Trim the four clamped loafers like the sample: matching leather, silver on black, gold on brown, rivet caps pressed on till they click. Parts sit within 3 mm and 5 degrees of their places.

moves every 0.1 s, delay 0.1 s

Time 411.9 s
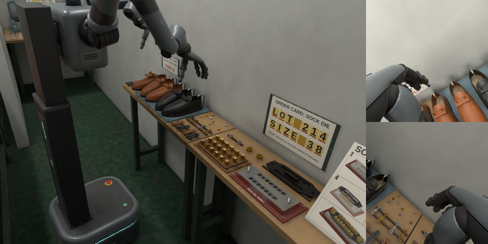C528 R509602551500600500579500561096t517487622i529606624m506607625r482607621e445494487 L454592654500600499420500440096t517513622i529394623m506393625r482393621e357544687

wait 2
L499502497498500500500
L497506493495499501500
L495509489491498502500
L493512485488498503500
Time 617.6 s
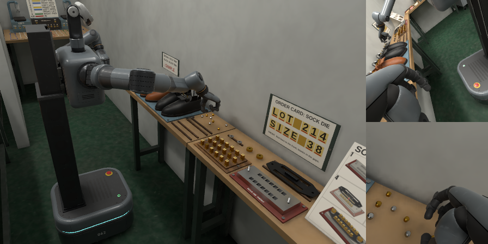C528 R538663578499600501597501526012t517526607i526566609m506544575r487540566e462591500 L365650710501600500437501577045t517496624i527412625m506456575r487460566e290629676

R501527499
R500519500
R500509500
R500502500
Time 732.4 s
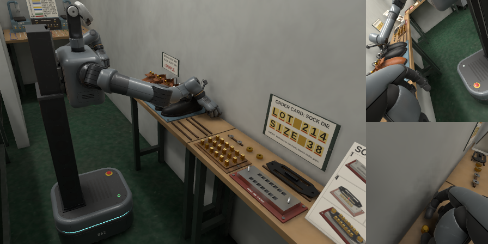C528 R546677607522594526567505426013t517526607i526566609m506544575r487540566e476617532 L365650710501600500437501577045t517496624i527412625m506456575r487460566e290629676

R500485500
R499492500
hold
hold
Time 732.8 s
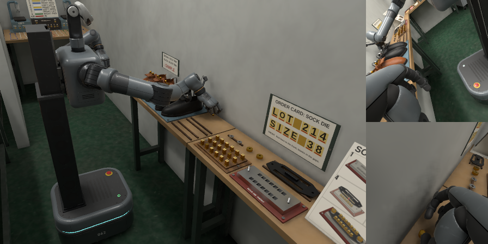C528 R546672607522594527567505426013t517526607i526566609m506544575r487540566e476616532 L365650710501600500437501577045t517496624i527412625m506456575r487460566e290629676

hold
R501504499
R501509499
R501512499
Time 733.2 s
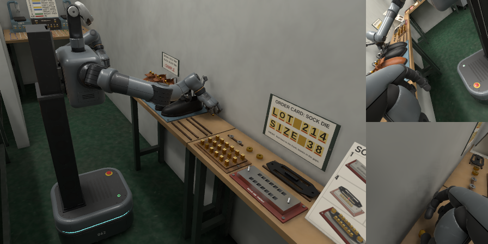C528 R546673607522594527567505426013t517526607i526566609m506544575r487540566e476616532 L365650710501600500437501577045t517496624i527412625m506456575r487460566e290629676

R500511500
R500509500
R500507500
hold
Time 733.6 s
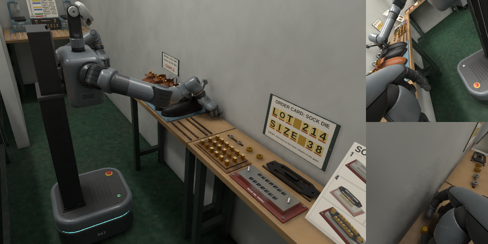C528 R546677607523594527567505426013t517526607i526566609m506544575r487540566e476618533 L365650710501600500437501577045t517496624i527412625m506456575r487460566e290629676

hold
hold
R499497499
R499490499
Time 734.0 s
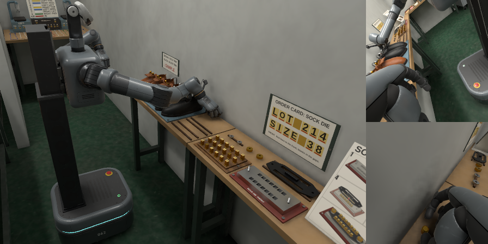C528 R546677607523594527567505426013t517526607i526566609m506544575r487540566e476618532 L365650710501600500437501577045t517496624i527412625m506456575r487460566e290629676

R500485500
R500486500
R500492500
R500497500
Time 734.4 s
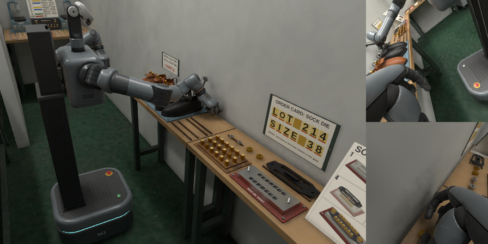C528 R546672607523594527567505426013t517526607i526566609m506544575r487540566e476616532 L365650710501600500437501577045t517496624i527412625m506456575r487460566e290629676

hold
hold
R499493499e501492498
R498487498499498501500e501490496
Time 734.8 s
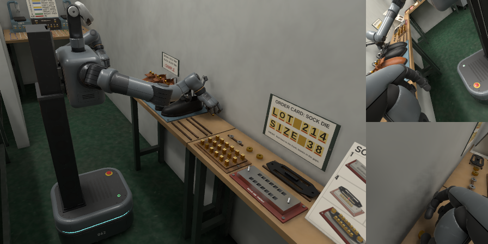C528 R546671606522594527567505426013t517526607i526566609m506544575r487540566e476615531 L365650710501600500437501577045t517496624i527412625m506456575r487460566e290629676

R494488495497492502500
R491494493496486504500
R490497492495484505500
R491497492495483505500
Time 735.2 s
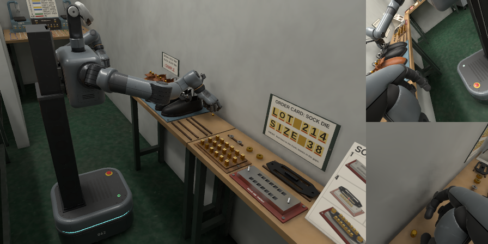C528 R543667604515596525577504436013t517526607i526566609m506544575r487540566e476612527 L365650710501600500437501577045t517496624i527412625m506456575r487460566e290629676

R491498493495483504500
R491498494494483504500
R492498494494483503500
R492498494494483503500
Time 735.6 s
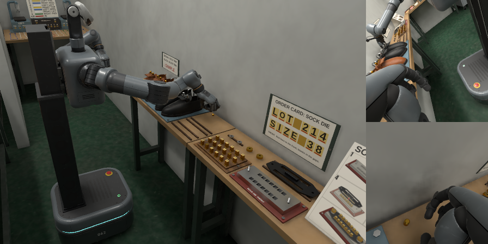C528 R538666601503598518592504460013t517526607i526566609m506544575r487540566e474608519 L365650710501600500437501577045t517496624i527412625m506456575r487460566e290629676

R492499494493483503500e497489491
R492498494493483502500
R492497495494483501500
R492498495494483501500
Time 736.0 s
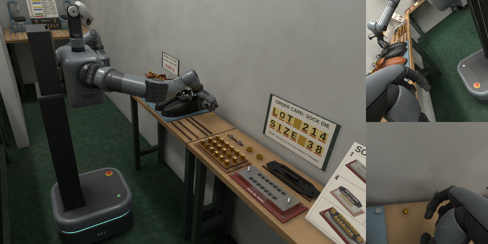C528 R535666598497600508599504485013t517526607i526566609m506544575r487540566e472604515 L365650710501600500437501577045t517496624i527412625m506456575r487460566e290629676

R492498494493483501500
R492498495493483501500
R493498495493484500500
R492498495494483499500
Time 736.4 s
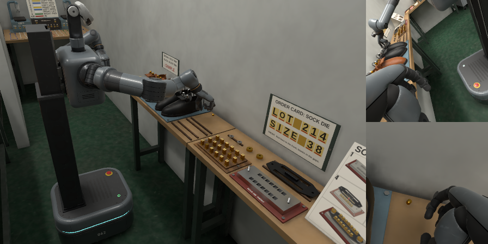C528 R531665595496600496599504510013t517526607i526566609m506544575r487540566e470602511 L365650710501600500437501577045t517496624i527412625m506456575r487460566e290629676

R493497494494483499500
R494496495493483499500
R498494496493483498500
R502494498494483498500
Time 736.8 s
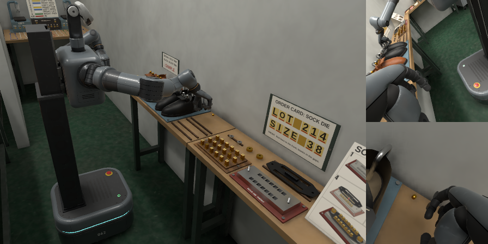C528 R529663593502599486594503535013t517526607i526566609m506544575r487540566e468600508 L365650710501600500437501577045t517496624i527412625m506456575r487460566e290629676

R505495500494484498500
R508497502494484497500
R509498504494483496500e501494502
R508498504495483496500e501494503
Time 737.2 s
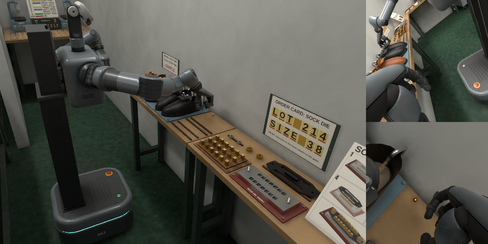C528 R532662593509597479584504554013t517526607i526566609m506544575r487540566e468599508 L365650710501600500437501577045t517496624i527412625m506456575r487460566e290629676

R508497504495483496500e500497500
R509497504495483496500
R509498504496483495500
R509499504496483495500
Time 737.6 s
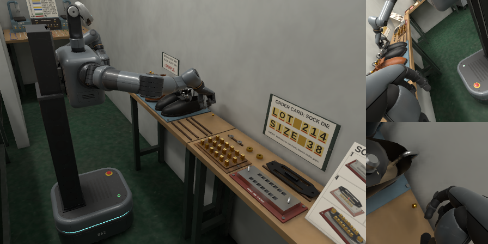C528 R536660595522594475568504574013t517526607i526566609m506544575r487540566e469597509 L365650710501600500437501577045t517496624i527412625m506456575r487460566e290629676

R509499503496483494500
R509499504497483494500
R509502503497483494500
R509505503497483494500
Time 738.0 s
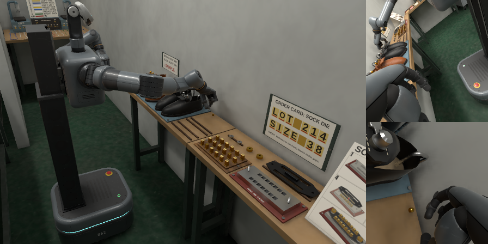C528 R541660597538590478544503590013t517526607i526566609m506544575r487540566e469597509 L365650710501600500437501577045t517496624i527412625m506456575r487460566e290629676

R505509502498484494500
R502511501499486495500
R500508499499492497500
hold
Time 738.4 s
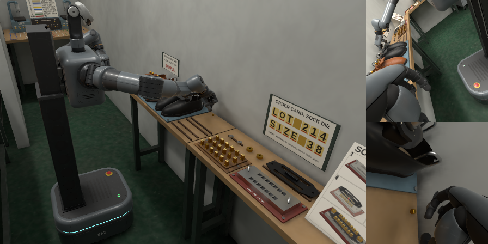C528 R543664598547587484527503596013t517526607i526566609m506544575r487540566e468598508 L365650710501600500437501577045t517496624i527412625m506456575r487460566e290629676

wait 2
Rt500500501i500501502
R500500500t500494508i501509511
Rt500480515i502523516
Rt500471514i503531512
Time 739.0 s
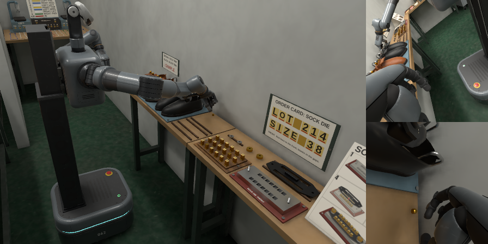C528 R543664597548586484526503596019t517523612i526573617m506544575r487540566e468598508 L365650710501600500437501577045t517496624i527412625m506456575r487460566e290629676

Rt500470507i502525504
Rt500479500
Rt500490498i500507498
Rt500496499
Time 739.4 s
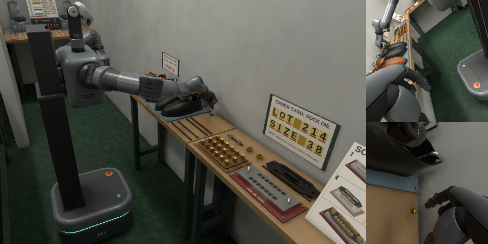C528 R543664597548586484526503596067t517490623i529602625m506544575r487540566e468598508 L365650710501600500437501577045t517496624i527412625m506456575r487460566e290629676

hold
R500501500i500501500
R501502500
R502504500
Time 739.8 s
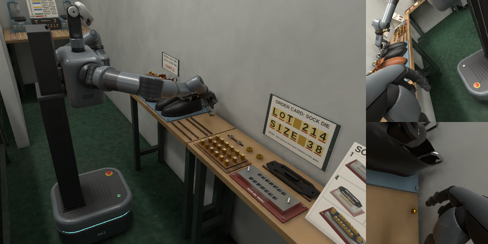C528 R543664597548586484526503596072t517487622i529606623m506544575r487540566e468599508 L365650710501600500437501577045t517496624i527412625m506456575r487460566e290629676

R502505500
R502505500
R502504500
R502504499
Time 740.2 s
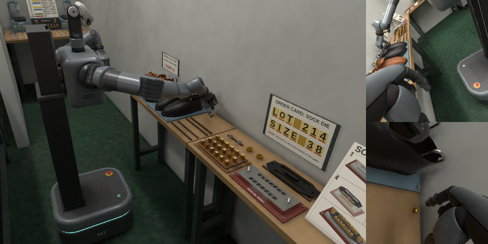C528 R544666598548586484526503596071t517487622i529606624m506544575r487540566e469600508 L365650710501600500437501577045t517496624i527412625m506456575r487460566e290629676

R502504499
R502504500
R501504500
R500505500
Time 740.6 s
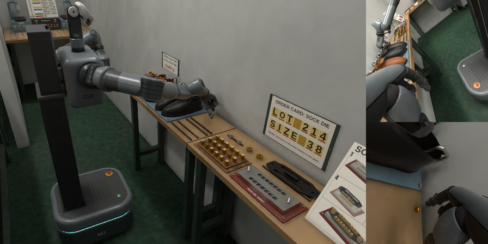C528 R544668597548586484526503596071t517487622i529606624m506544575r487540566e469601509 L365650710501600500437501577045t517496624i527412625m506456575r487460566e290629676

R500505500
R500506500
R500506500
R500506500
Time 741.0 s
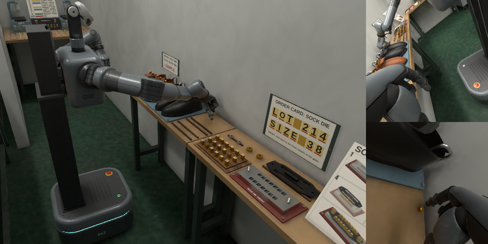C528 R545670597548586484526503596071t517487622i529606624m506544575r487540566e469602509 L365650710501600500437501577045t517496624i527412625m506456575r487460566e290629676

R500505500
R499504498
R499502496
R499501495
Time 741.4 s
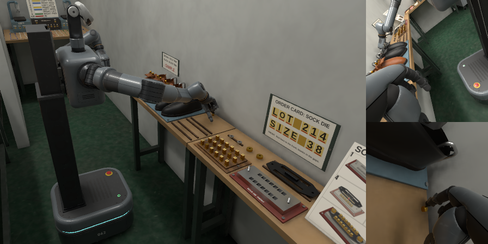C528 R544673597548586484526503596071t517487622i529606624m506544575r487540566e469603509 L365650710501600500437501577045t517496624i527412625m506456575r487460566e290629676

R499500494
R499500494
R499500494
R499500494
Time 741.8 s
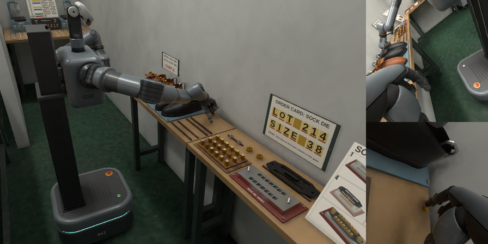C528 R544673595548586484526503596071t517487622i529606624m506544575r487540566e468602507 L365650710501600500437501577045t517496624i527412625m506456575r487460566e290629676

R499500495
R499500495
R498500495
R498499494
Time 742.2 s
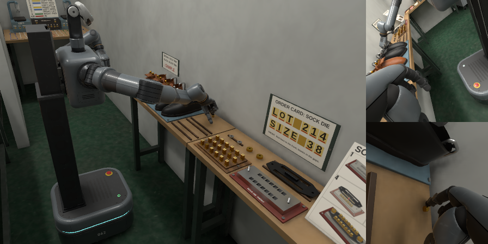C528 R544673592548586484526503596071t517487622i529606624m506544575r487540566e467602506 L365650710501600500437501577045t517496624i527412625m506456575r487460566e290629676

R499499494
R500500494
R499501495
R499500496
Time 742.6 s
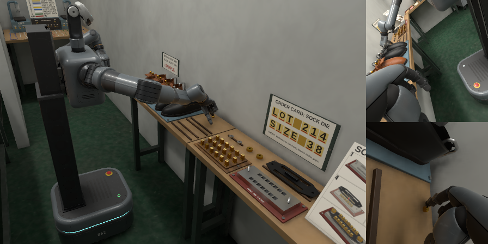C528 R543672590548586484526503596071t517487622i529606624m506544575r487540566e466601504 L365650710501600500437501577045t517496624i527412625m506456575r487460566e290629676

R499500497
hold
R500500500
hold
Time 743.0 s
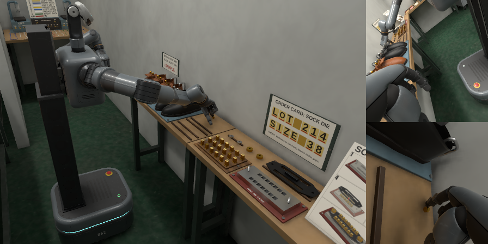C528 R543673589548586484526503596071t517487622i529606624m506544575r487540566e466601503 L365650710501600500437501577045t517496624i527412625m506456575r487460566e290629676

R500497501
R500491502
R500485502
R500482502
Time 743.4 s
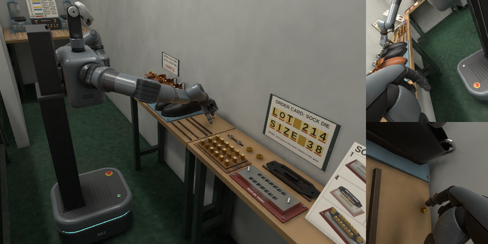C528 R543669589548586484526503596071t517487622i529606624m506544575r487540566e465599503 L365650710501600500437501577045t517496624i527412625m506456575r487460566e290629676

R500485501
R500492500
hold
hold
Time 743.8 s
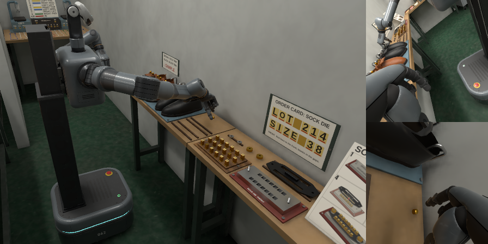C528 R543665590548586484526503596071t517487622i529606624m506544575r487540566e465597503 L365650710501600500437501577045t517496624i527412625m506456575r487460566e290629676

hold
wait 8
R502503504501498500500t500502501i500498501e502498503
R503505509501496500500t500507502i499492502
R504505509502491501500t500511501i499489501
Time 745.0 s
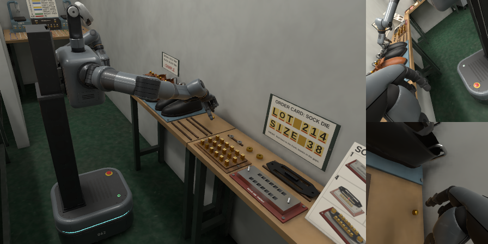C528 R544666591548587486523502597067t517490623i529603625m506544575r487540566e466597505 L365650710501600500437501577045t517496624i527412625m506456575r487460566e290629676

R503505507503486502500t500511501i499488500
R503504505504484502500t500511498i499490496
R503504504505484502500t500511492i499489489
R503503503504484502500t500513486i499487485
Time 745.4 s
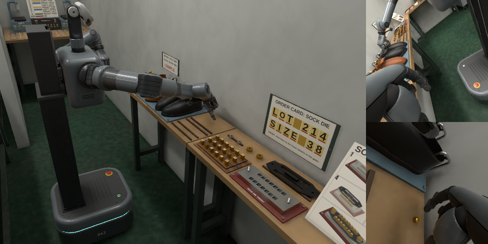C528 R545668594547588499504498600047t517503623i527588623m506544575r487540566e467596506 L365650710501600500437501577045t517496624i527412625m506456575r487460566e290629676

R502503505504483502500t500511486i499489488
R502503506504483503500t500510491i499490494
R502504506503483503500t500510496i499490498
R503504506503483503500t500508499i499495500
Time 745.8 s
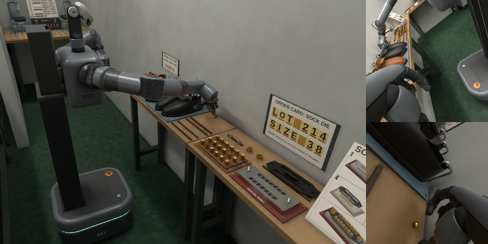C528 R546670597542589517477492597022t517519608i526571609m506544575r487540566e470601511 L365650710501600500437501577045t517496624i527412625m506456575r487460566e290629676

R503504506503485503500t500503500i499495500
R502502504502491502500e505508511
R500500501501496501500t500501500e503500506
R500499500t500502500
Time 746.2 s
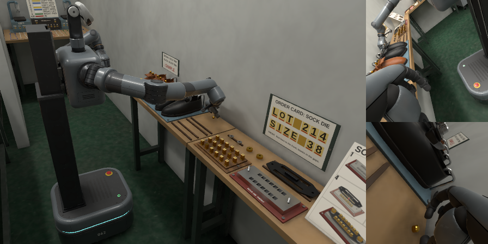C528 R547671599536590526463488592016t517523608i526567609m506544575r487540566e472606515 L365650710501600500437501577045t517496624i527412625m506456575r487460566e290629676

Rt500503500
Rt500500499i500498499
Rt501504498i500495498m500500498r500500498
Rt500500499i500499500m500499500r500500501
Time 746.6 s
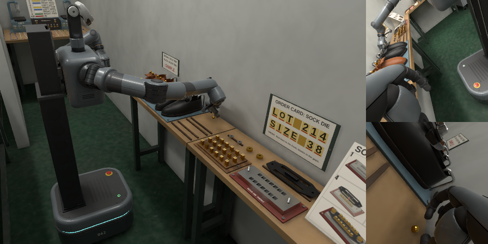C528 R546671599535590526463488592012t517525607i526564608m506544574r487540566e472606516 L365650710501600500437501577045t517496624i527412625m506456575r487460566e290629676

Rt501504499i500497499m500500499r500500499
Rt500500501i500503501m500500501r500500501
hold
hold
hold
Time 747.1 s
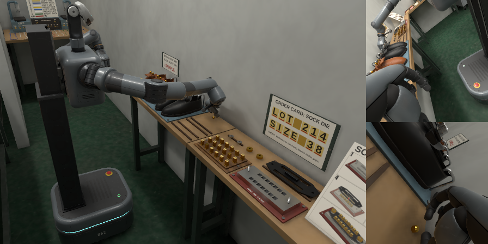C528 R546671599535590526463488592011t518527607i526565608m506544574r487540566e472606516 L365650710501600500437501577045t517496624i527412625m506456575r487460566e290629676

hold
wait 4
R501504502499497501500
R501508504498494502500
R501511505498494502500
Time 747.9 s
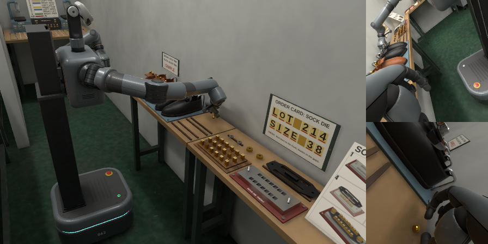C528 R547672600534590526460488591012t518527607i526566609m506544575r487540567e473606517 L365650710501600500437501577045t517496624i527412625m506456575r487460566e290629676

R500511503499496502500
R500509501
R500506500
R500504500
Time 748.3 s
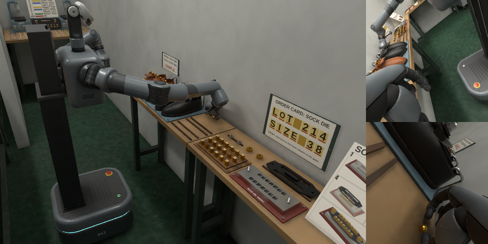C528 R547677601530591527456488589012t518527607i526566609m506544575r487540567e475610522 L365650710501600500437501577045t517496624i527412625m506456575r487460566e290629676

hold
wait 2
Rt500505500i500495500
hold
hold
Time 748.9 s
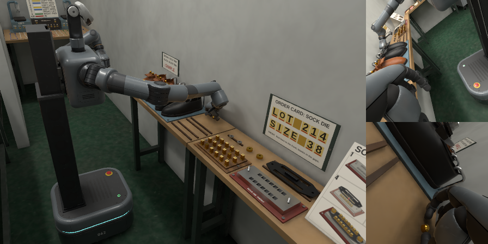C528 R547677601530591527456488589008t518529607i525564609m506544575r487540567e475610522 L365650710501600500437501577045t517496624i527412625m506456575r487460566e290629676

Ri500495500
hold
Rt500501500i500495500
Rt500502500i500495500
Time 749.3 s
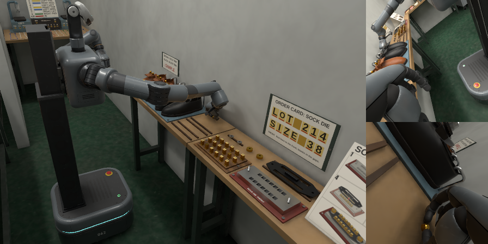C528 R547677601530591527456488589003t518532607i525558609m506544575r487540567e475610522 L365650710501600500437501577045t517496624i527412625m506456575r487460566e290629676

Rt500503500i500498500
Rt500500499i500499499
Rt501502498i500498498m500500497r500500497
Ri500497498
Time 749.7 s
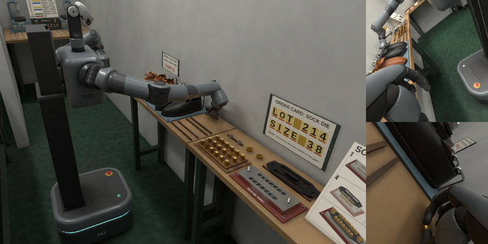C528 R547677601531591527456489589001t517533608i525556609m506544575r487540567e475610522 L365650710501600500437501577045t517496624i527412625m506456575r487460566e290629676

Rt501504499i500496499m500500497r500500497
Rm500500497r500500497
Rt500504499m500500497r500500497
Rm500500497r500500497
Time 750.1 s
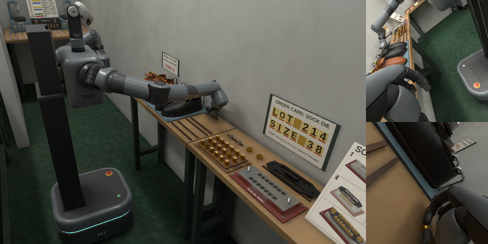C528 R547677601531591527456488589000t518533607i525555609m506544570r487540562e475610522 L365650710501600500437501577045t517496624i527412625m506456575r487460566e290629676

R500496500m500500497r500500497
R500487500m500500497r500501498
R499476500500501500500
R497468501500503500500
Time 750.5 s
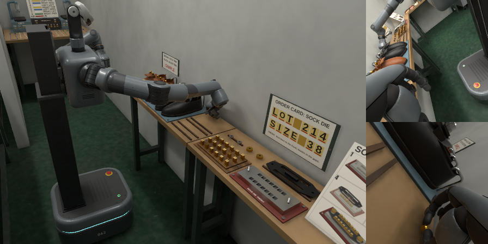C528 R547673601531591527456489589000t517533607i525555609m506544567r487541559e474608520 L365650710501600500437501577045t517496624i527412625m506456575r487460566e290629676

R493461502500506500500e495476484
R485455505500509500500e491470479
R474456508500510500500e487468476
R463463512500511500500
